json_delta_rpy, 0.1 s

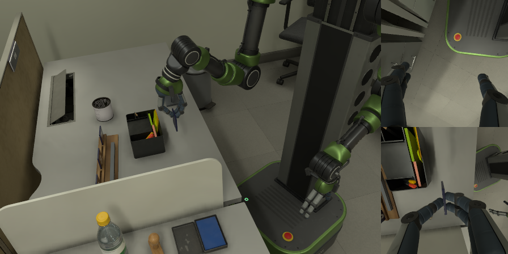R 476 -220 935, -6 2 -100, -92 38 6, 0, tips 0 -9 145, 12 8 146, -12 8 146. L 168 221 605, 17 0 -98, -98 0 -17, 126, tips 0 75 145, 12 -74 147, -12 -74 147. Base. Camera 953 561 1649, -43 -62 -65, -80 60 -5

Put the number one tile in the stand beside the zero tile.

{"right": {"position": {"x": -6.0, "y": 1.3, "z": 0.0}}}
